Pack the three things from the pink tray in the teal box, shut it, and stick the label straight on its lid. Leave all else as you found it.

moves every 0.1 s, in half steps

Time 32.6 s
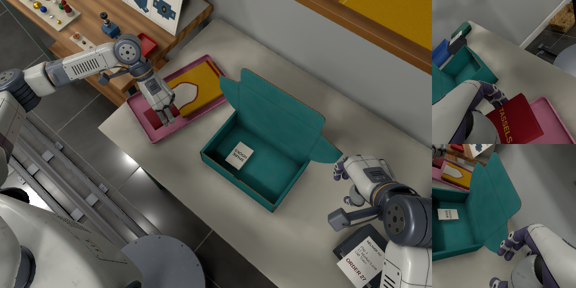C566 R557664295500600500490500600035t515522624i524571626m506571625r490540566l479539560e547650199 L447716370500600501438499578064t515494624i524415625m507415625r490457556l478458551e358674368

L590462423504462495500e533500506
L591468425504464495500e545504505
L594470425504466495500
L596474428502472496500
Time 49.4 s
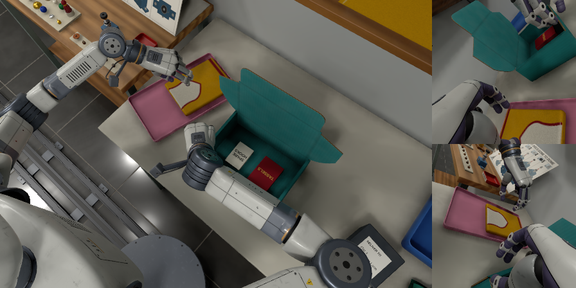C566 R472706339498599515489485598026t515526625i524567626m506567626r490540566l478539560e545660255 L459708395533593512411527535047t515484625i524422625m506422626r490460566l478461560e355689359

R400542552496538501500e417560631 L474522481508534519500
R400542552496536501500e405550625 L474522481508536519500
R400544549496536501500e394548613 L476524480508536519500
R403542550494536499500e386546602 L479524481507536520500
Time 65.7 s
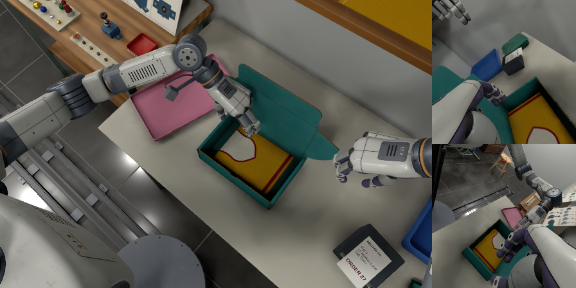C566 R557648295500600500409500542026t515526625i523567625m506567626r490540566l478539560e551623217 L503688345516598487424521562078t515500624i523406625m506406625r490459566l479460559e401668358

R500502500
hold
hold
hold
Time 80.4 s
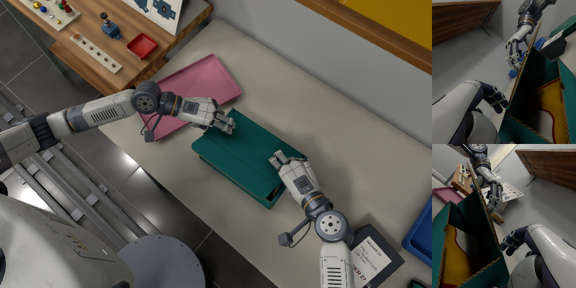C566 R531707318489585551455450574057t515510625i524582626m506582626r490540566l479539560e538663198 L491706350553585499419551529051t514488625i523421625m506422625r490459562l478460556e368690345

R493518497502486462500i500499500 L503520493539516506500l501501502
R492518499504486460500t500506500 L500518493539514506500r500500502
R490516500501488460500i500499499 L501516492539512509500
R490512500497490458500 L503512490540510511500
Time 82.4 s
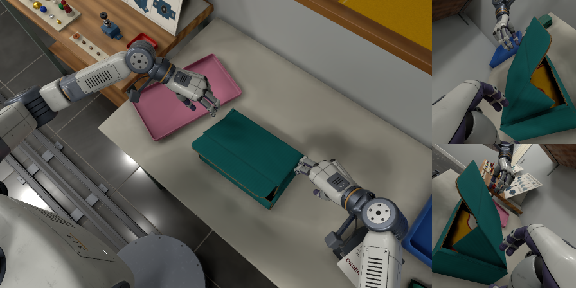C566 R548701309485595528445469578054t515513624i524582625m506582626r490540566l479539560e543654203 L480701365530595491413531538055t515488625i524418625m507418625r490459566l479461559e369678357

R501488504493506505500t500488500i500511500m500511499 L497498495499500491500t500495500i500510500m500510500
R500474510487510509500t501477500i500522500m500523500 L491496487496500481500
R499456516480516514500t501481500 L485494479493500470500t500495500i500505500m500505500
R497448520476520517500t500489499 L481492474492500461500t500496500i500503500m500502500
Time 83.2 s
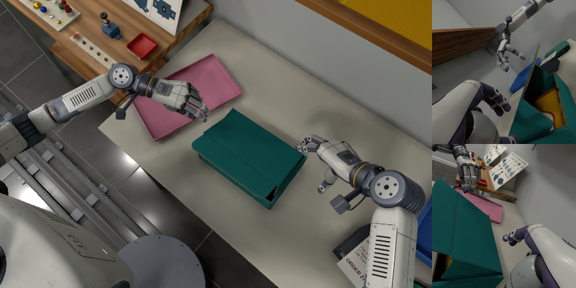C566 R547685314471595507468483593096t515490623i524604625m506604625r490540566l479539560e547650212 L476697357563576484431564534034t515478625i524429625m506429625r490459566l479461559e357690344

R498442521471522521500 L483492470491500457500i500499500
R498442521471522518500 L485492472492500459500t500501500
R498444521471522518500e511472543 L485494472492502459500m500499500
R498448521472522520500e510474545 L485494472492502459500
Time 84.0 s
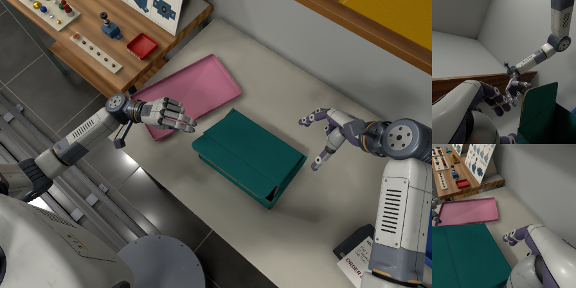C566 R543667323446583486497515599096t515489623i524604625m506605625r490540566l479539560e550643229 L471693345593530478476594525035t515478624i524428625m507428625r490460566l479461559e359706314

R463538551475526520500 L496498488497500485500
R455552557477526519500 L499500496498502494500
R450566561476526517500
R448570562477526516500
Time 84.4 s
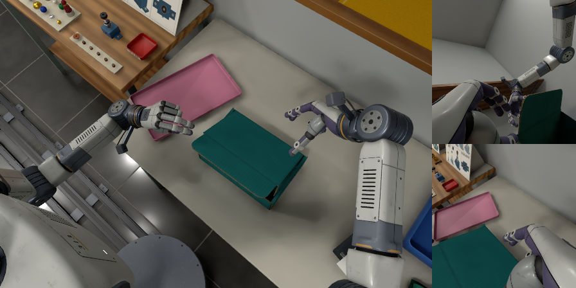C566 R534676333433572483511532594096t515489623i524604625m506605625r490540566l479539560e548647239 L470692344595522477483596524035t515478624i524428625m507428625r490460566l479461559e361707311

R448574562477528516500 L500500500
R448572562477528516500
R447574563476528517500e476524559
R447574563476528517500
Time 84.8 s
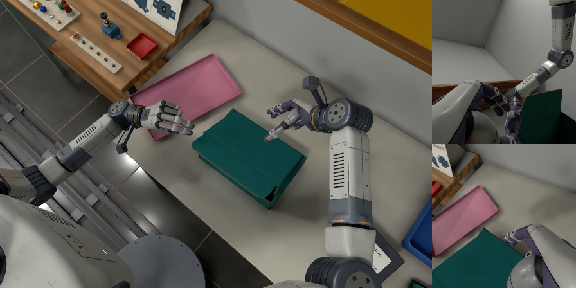C566 R524690345422561486523549584096t515489623i524604625m506605625r490540566l479539560e544653250 L470692344595523477483596524035t515478624i524428625m507428625r490460566l479461559e361707311

R448574562477528516500
R449574559477526516500
R452570549480522514500
R458566537484520512500
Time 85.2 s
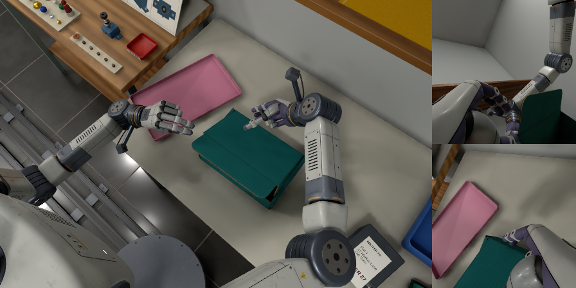C566 R513704357414550491530564571096t515489623i524604625m506605625r490540566l479539560e537659261 L470692344595523477483596524035t515478624i524428625m507428625r490460566l479461559e361707311

R474552519490512507500
R487536502
R497518495
hold
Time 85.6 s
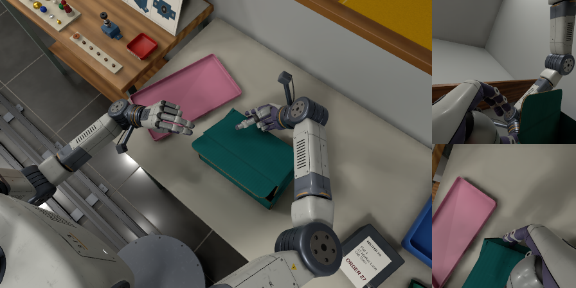C566 R510711359412547494532568566096t515489623i524604625m506605625r490540566l479539559e534662264 L470692344595523477483596524035t515478624i524428625m507428625r490460566l479461559e361707311

hold
L518500487
L536500472
L546498462
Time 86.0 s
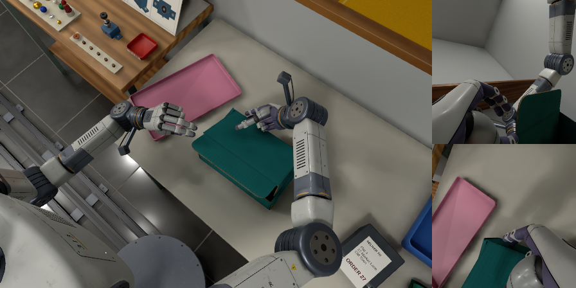C566 R510711359412548494532568566096t515489623i524604625m506605625r490540566l479539559e534662264 L473692342595523477483596524035t515478624i524428625m507428625r490460566l479461559e363707310

R500502497l500499500 L545498463503500500500e521506492
L532498472510502497500
L516498481521506495500
Rl499500501 L503496490531508492500
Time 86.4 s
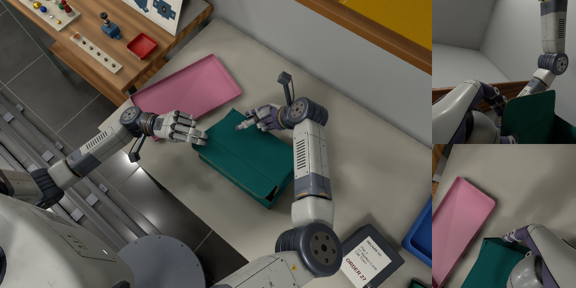C566 R510712359412547494532568566096t515490623i524604625m506605625r490540566l479538559e534662264 L480692336595523477485594531035t515478624i524428625m507428625r490460566l479461559e367708310

L497496495537510493500
L495496496539510492500
L495496496539512492500
Rr499500500l500501500 L495500496537510490500
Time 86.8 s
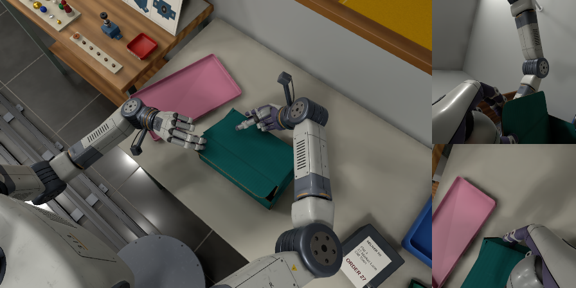C566 R510711359412547494532568566096t515490623i524604625m506605625r490540566l478538560e534662263 L479691335594523477492584554035t515478624i524428625m507428625r490460566l479461559e368707315

L496504498537510490500
L498508497539510489500e503488532
L498508497540512491500
Rr501500500 L498510497539512492500
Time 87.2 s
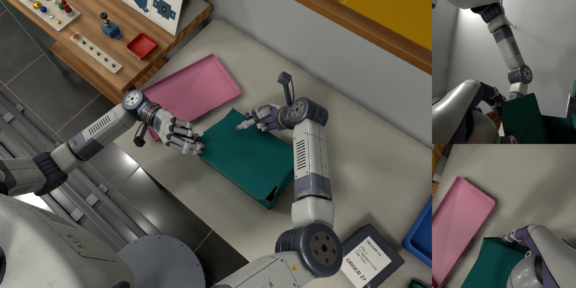C566 R510711359412547494532568566096t515490623i524604625m506605625r489540566l478539560e534662263 L478692334594523476502567574036t517479624i523427625m507428625r490460566l479461559e369705321

Rl501500501 L499510498537510490500t497499500i501501500
L502510499539510492500t495499500
L502510499541510495500t493499500
L503510500542508497500i501503500
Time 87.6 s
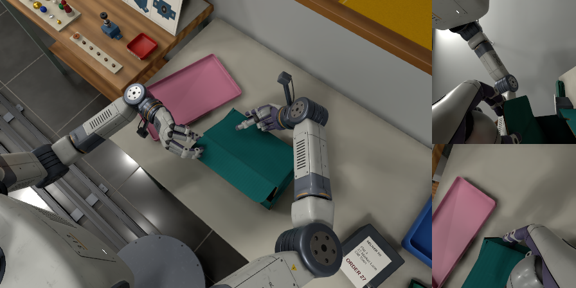C566 R510711359412548494532568566096t515490623i524604625m506605625r491540566l479539560e534662264 L478694333594525476510546588036t521479625i523426626m507428625r490460566l479461559e370703326

L505510504543508499500t490499499i502503500
L508510504543506501500t488498499i502504500
L511510505544506503500t487498499
Rl499500500 L512514506543504506500t486498499i502505499
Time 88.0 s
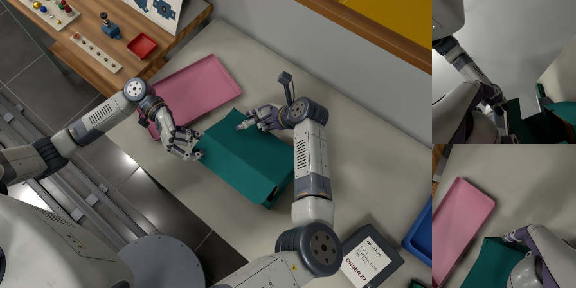C566 R510711359412548493532568566096t515490623i524604625m506605625r491540566l479539560e534662264 L479697334593531480514522597036t520479625i523426626m507428625r490460566l479461559e370700331

L513514508542502507500t486498499
R496504498 L511512505530488508500i502505499
R496504498500500500500 L507510503516474506500t490498498i502505499
R496504498502500499500l500501500 L500508500508464504500
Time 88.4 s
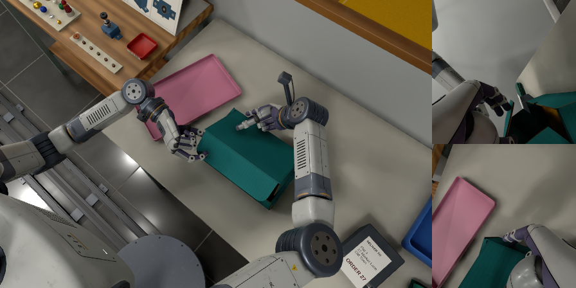C566 R510711359413548493532568566096t515490623i524604625m506605625r491540566l479539560e534662263 L480700336592538493507503600036t512479624i525428625m507428625r490460566l479461559e368699333

L498508501504460502500
R496504498503500500500r499500500 L496508501502458499500t496496499
L496510501499458496500t499496499i499505499
R496504498502500499500 L497512500500460493500t501495500
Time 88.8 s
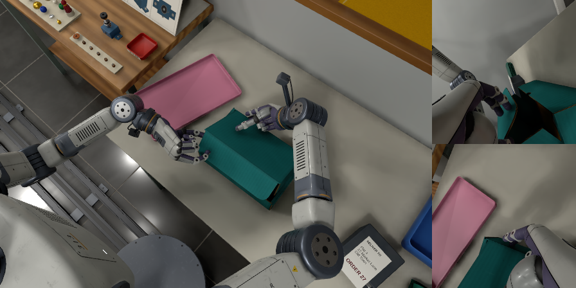C566 R510711359413549494533566567096t515490623i524604625m506605625r490540566l479540559e534662263 L480701336591538517480503598037t507479623i526427625m507428625r490460566l479461559e360702324

L497512500504462492500t503496500
R497504500502500499500l500499500 L500512500516466491500t504497500i498506499
R499504498503500500500 L502510499526472491500t505498500
R498504497503500498500 L503508500531476492500t504499501i498506500
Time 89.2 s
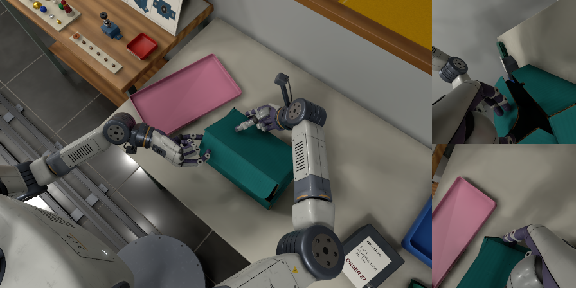C566 R510712359414551494534565568096t515490623i524604625m506605625r490540566l479539560e534662262 L479703337586531540459497591033t512476624i524429625m507428625r490460566l479461559e355705313

R496504498503500498500l501500500 L504510502531478492500t504499501i499505500
R496504498503500498500 L509516509523484494500t503500500
R496506498505498497500 L512522513t501501500i500503500
R496506498 L510518515t500502500i500502500
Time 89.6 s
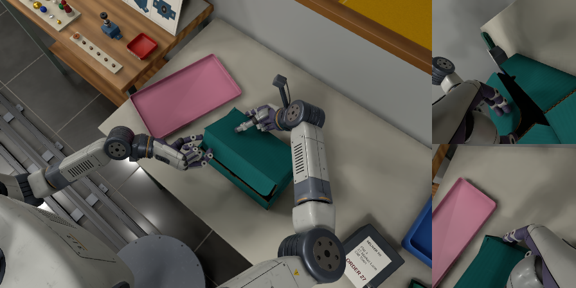C566 R510712358416554495535562571096t515490623i524604625m506605625r490540566l479539559e535662261 L480705338582520553449486585032t515477624i523431625m507428625r490460566l479461559e355707307

Rm500499501 L507512510501500502500i500501500
hold
Rm500498501 Li500501499
Li501500499
R498504497500500500500 L502504506i501500500
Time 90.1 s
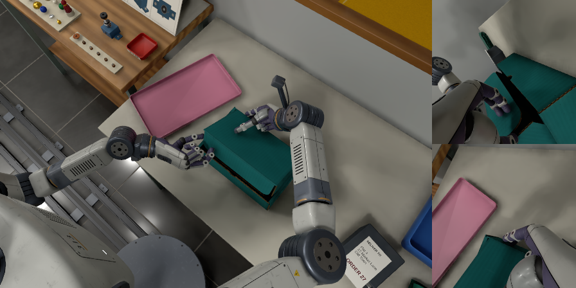C566 R509712358416554495535561571096t515490623i524604625m506605626r490540566l479539559e535663261 L480706339582520553449485585033t515478624i523430625m507428625r490460566l479461559e355707307

R495504496502500496500m500498500 L501508512500504500500
R495506496505500494500e508496487 L502512516500506500500i500499500
R495506496507498493500l499500500 L502516513501506502500
R494508495506498491500 L501516509t500502500
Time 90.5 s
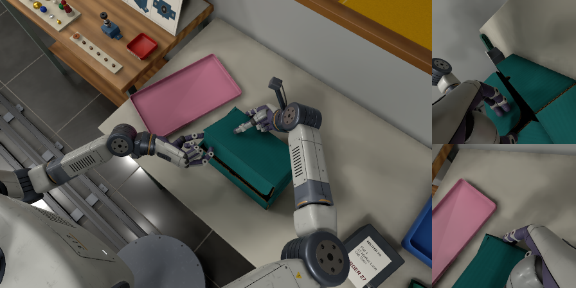C566 R509713358419558496537557573096t517490624i524604625m506606625r490540566l479539560e536662259 L480707340584520551451485586033t515477624i524428625m507428625r490460566l479461559e354706310

R494508495507498490500t498500500m500497500 L502516503i500501500
R493508493511496487500t497500500m500496500 L501514502t500503500
R490512493514496482500l501500500 L499510498
R490512493512496482500t496500500 L498506497t500504501
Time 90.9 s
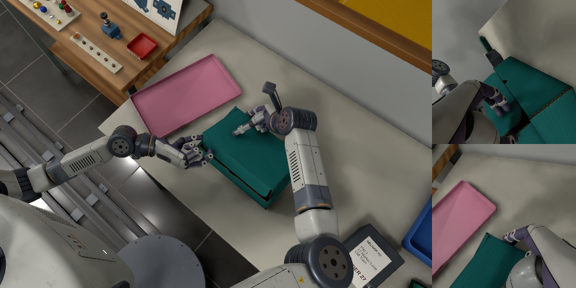C566 R509713358424565499540549577096t518489624i524604625m507605625r490540566l478539560e537662256 L479710340584520551451484586035t515478624i524428625m507427625r490460566l479461559e353705310

R493510493508498487500t495500500 Lt500501500m499500500
R494506495t494501500m500497501 Lt500494500i500502500m499502500r500499499l500500499
Lt501489498i500503499m500504499r500500497l500500497
Rt493500499 Lt500492499l501500497
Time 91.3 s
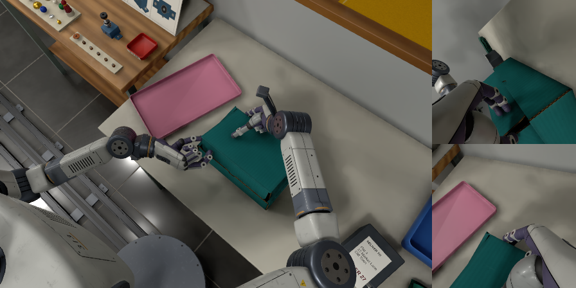C566 R508714357427569500542545579096t517490624i524604625m507605625r490540566l479539560e538662255 L479710339584520551451484586032t516476624i524430625m506427625r490460565l478461558e352705310

Rt493500499 Lt500494499r500500497
R495510493507498490500 L495496496t499497499i500501500m500503500r500500497l501499498
R493514493515496480500t493501499 L484490492t499500500i500500501m499502501r500500497l500500498
R490518490522494472500t492502500m499497501 L472484485t499502501i500499501m499500501r500499498l500499498e475496489
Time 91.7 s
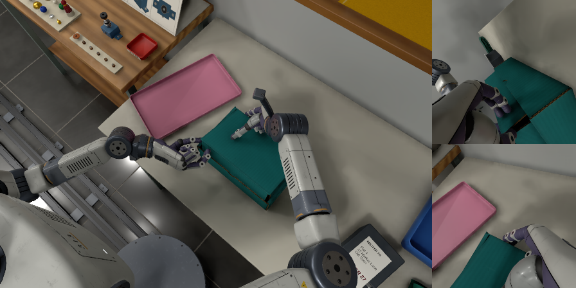C566 R508715357431573502544539581096t516488623i524604625m507603625r490540566l479539560e539662253 L478709339584520551451484586025t516472623i524432625m506431625r491460561l479460555e350705310

R490516490524496468500m499498501 L466484483t499507501i500497501m500498501r500500505l500500504e468494486
R492516489521496470500 L466486483r499499504l500501505e468492486
R493514490519496474500t495502499m500499500 L472488485i500498500r499499504l500501504e471492491
R495514493516498478500t496501499 L476490487m500499500r500500502e475492493
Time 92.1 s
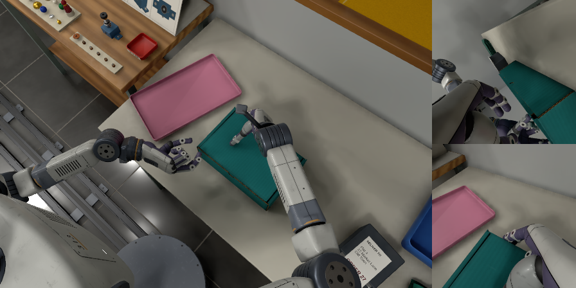C566 R507718356446583511548519586096t513490623i524604625m506603626r490540566l479539560e540663249 L471706336584520551452484586034t515478624i524429625m506429625r490459565l479461559e344704307

R497514495516498478500t496501499 L480490490e478494494
R497512495511498485500t496502500m500501500 L488492494e487496495
Rt497505501 Le496498498
Rt497506501m500502500
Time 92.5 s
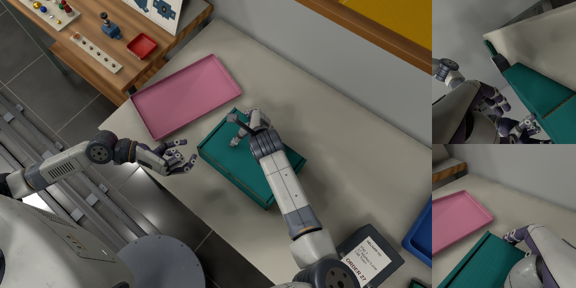C566 R507718356454587517548509587096t515490623i524604625m506603626r490540566l479539560e540664247 L468705334584520551452484586035t515478624i524428625m506428625r490460566l479461559e342703306

L501502502
Rt496505500
R499508498t498516503i500498501m500492500 L499500506496500501500t500495500i500505500m500505500
R502488503t499517502i500499500m500489499 L495496521487498502500
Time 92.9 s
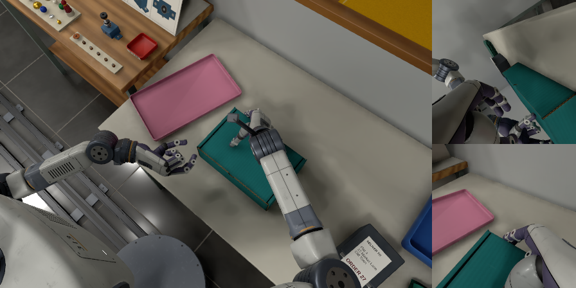C566 R507718355453587516548510587096t515491623i524605625m506602626r490540566l479539560e540663247 L468705334584520551452485586033t515477624i524430625m506429625r490460566l479461559e342703306

R510464503507502495500i500499500m500501499 L492490537477496506500i500505500m500505500
R521438492507506493500t500513501i500501500e519472479 L488486553470496509500t500497500i500505500m500505500
R534432466508508487500t501509499m500506500 L487482561464494511500t500497500i500505500m500505500
R546454430509514479500t500509499 L484482563461494511500t500497500i500505500m500505500
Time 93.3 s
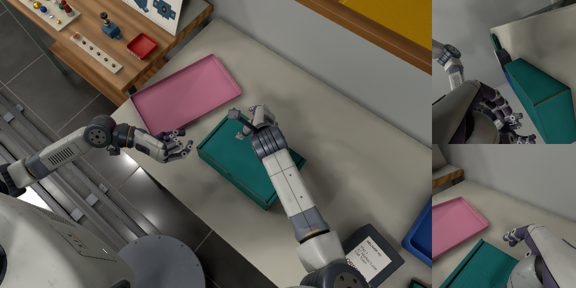C566 R511708353458588520551505586081t515509625i524605624m506603625r490540566l479539560e543659243 L466703343581534548450499586021t515472624i524437625m506436626r490460566l479461559e343702313

R552484404511516475500t500510499 L487482564461494511500t500496500i500505500m500506500e516490543
R555498392512518472500t500511500 L488484563461492511500t500496500i500505500m500506500
R555498392512518472500t500511500 L496484557462492512500t500496500i500505500m500505500
R554498393512520472500t500503500i500495502m500496501 L504488551463490514500t500496500
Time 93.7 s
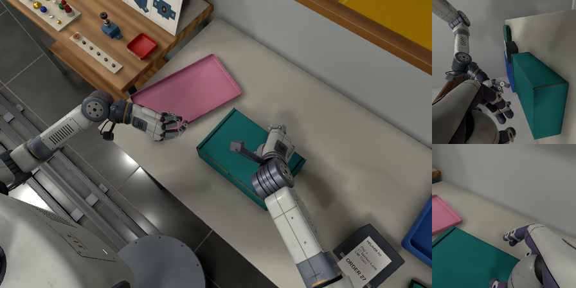C566 R522706334478592531560488579068t515522624i524605625m506604625r490540566l479539560e545657221 L464701355576552540445517582010t515468624i524443626m506443626r490460566l479461559e346700322

R554500393512520472500t501516496i499485503m500487500r500501498l500500498 L516490540464488516500t500496500
R554502393512520472500t500502500i500491500m500492500r500501500l501500500 L531492529464486518500t500496500
R554504390511518470500t500499501i500495499m500489500l500500501 L544494517465486520500t500499500i500501500m500501500
R551506392512518469500t499496502i501499498m500488500r500500501l500500501e486448412 L556496506468486521500t501494498i499504499m500504498r500500499l500500499
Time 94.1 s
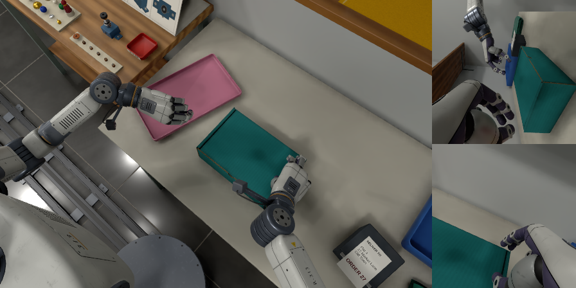C566 R533706314500592540566470569050t515528624i523592626m506593626r490541566l479539559e543651200 L469699361566569531436529571004t515464624i524445625m506445626r490460566l479461559e356698330

R547510390512518469500i500493499m500488500 L563500499468484521500t500499500i500501500m500501500r499500500l500500501
R544514390514518468500i500491499m500488499 L566500497469484522500t500499500i500499500m500499500
R540518388514516468500i500490500m500488500 L566500497469484522500t499501501l500500501
R538518389514516465500i500488500m500488500 L566498497469484522500
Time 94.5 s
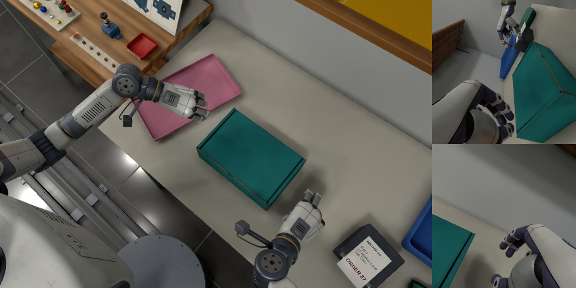C566 R543708292524585546565450557038t515527624i523583625m506576625r490540566l478539560e540641187 L480700361552583521425532557001t515462624i524445625m506445625r490460566l478461560e371697336

R537520387514516465500i500488500m500495500 L568500498469484522500r501500500e588490513
R537522390516516464500i500488500m500495500 L568500498469484522500e585484513
R538522389516516467500t501511497i500496499m500494498r500500499l501500499 L568500498469484522500e573470526
R537522390516516467500t501500500i500498500m500498500r501500500l501500500 L566500497469484522500e560456543
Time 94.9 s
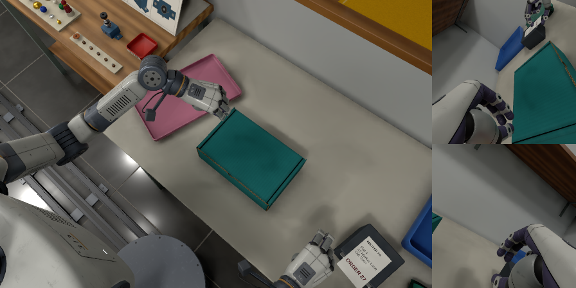C566 R551712270548572551557431544024t515529624i523569625m506567625r490540566l479539559e538636182 L493700360537593507415531542002t515462624i524445625m506445625r490460566l478461560e387694339

R537522390514516465500t501506498i500496499m500497499r500500499 L563502499472484520500e551450547
R536524393514516465500t500494501i500499500m500501501r500500501 L553502499476486517500e542454539
R538526409512514469500i500498500 L539500499482490513500e531462527
R538530446508510480500 L520500500e516480516
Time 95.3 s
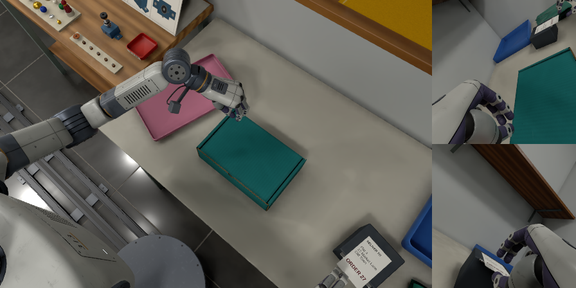C566 R559715250567554551543416532023t515529624i523568625m506566625r490540566l479539560e537641181 L503701359525597494408526529002t515462624i524445625m506445625r490460566l478461560e396685347

R532526482505506489500
R518516502
hold
hold
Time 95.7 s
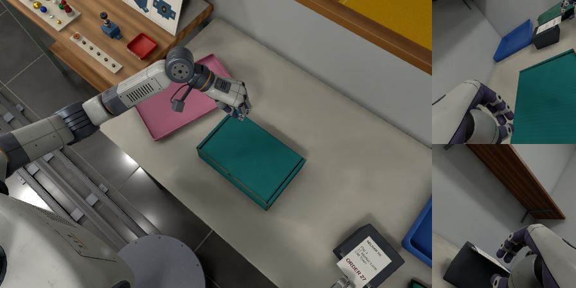C566 R563719248571549551540413529025t515527624i523567625m506567625r490540567l479539560e536645182 L504701359524597493407526528002t515462624i524445625m506445625r490460566l478461560e397684348

hold
R513500511t500503500i500497500m500497500
R526500523t500504500i500496500m500495500
R534500530t500504500i500496500m500495500
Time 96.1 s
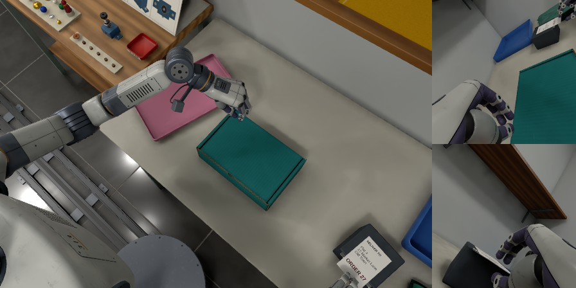C566 R567719250571550550540413529019t515530624i523563625m506563625r490540567l479539560e536645182 L504701359525597493408526528002t515462624i524445625m506445625r490460566l478461560e397684348

R533500526t500504500i500496500m500495500
R522500516i500496500m500495500
Rt500503500i500496500m500495500
Rt500503500i500496500m500495500
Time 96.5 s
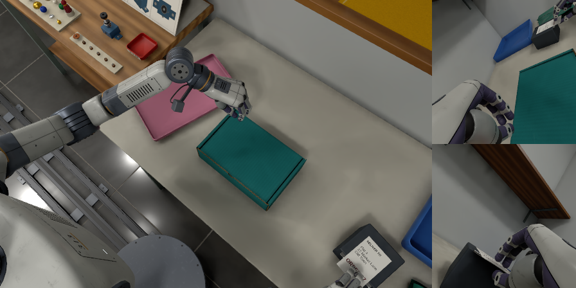C566 R570719253571550550540413529010t516533624i524559625m506557625r490540567l479539560e537646183 L504701359525597493408526528002t515462624i524445625m506445625r490460566l478461560e397684348

Rt499504500i500495500m500495500
Rt499504500i500495500m500495500
Rt500504500i500495500m500496500
Rt500505500i500495500m500500499
